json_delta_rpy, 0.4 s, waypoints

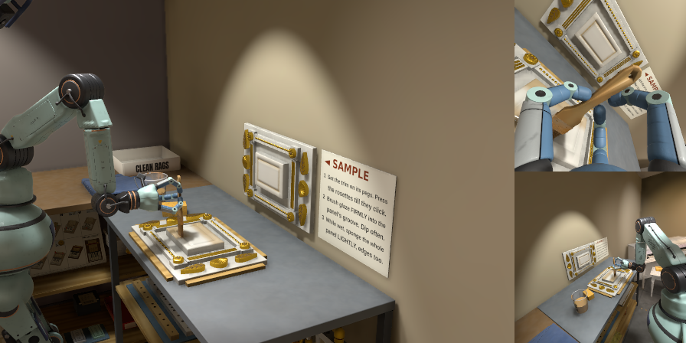R 477 -297 189, 100 1 -4, 2 -93 37, 22, tips 0 -22 133, 12 14 131, -14 7 130. Base. Camera -118 -1899 755, 46 84 -27, 88 -48 1

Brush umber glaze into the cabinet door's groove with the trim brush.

{"arm": {"position": {"x": 0.9, "y": -30.5, "z": -0.8}, "rotation": {"roll": -0.3, "pitch": 0.1, "yaw": 0.0}, "grip": 0.05, "thumb": {"thumb_x": 0.0, "thumb_y": 5.3, "thumb_z": -2.8}, "index": {"index_x": 1.8, "index_y": -4.0, "index_z": 0.0}, "middle": {"middle_x": 1.0, "middle_y": -2.0, "middle_z": -1.0}}, "base": {"forward": 0.3, "left": 0.1, "turn_left": 0.0}}
